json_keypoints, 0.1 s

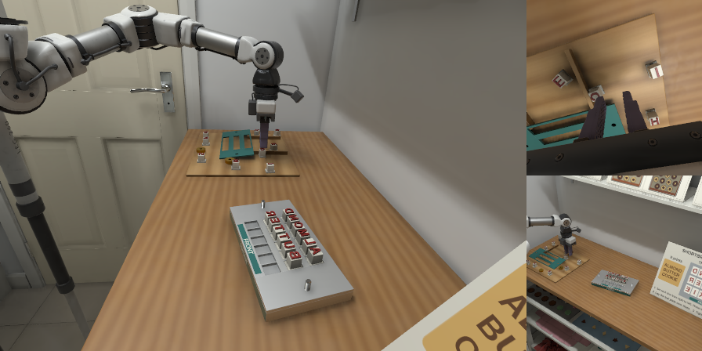R 776 55 68, 1 0 -100, -23 -97 0, 26. Base. Camera 571 -640 329, 26 85 -45, 96 -26 5
{"arm": {"points": [775.0, 55.2, 188.4, 781.0, 77.2, 68.4, 770.4, 32.6, 68.4]}, "base": [0.0, 0.0, 0.000]}

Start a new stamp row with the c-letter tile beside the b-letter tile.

{"arm": {"points": [781.2, 82.0, 179.4, 783.9, 104.7, 59.4, 780.0, 59.0, 59.4]}}
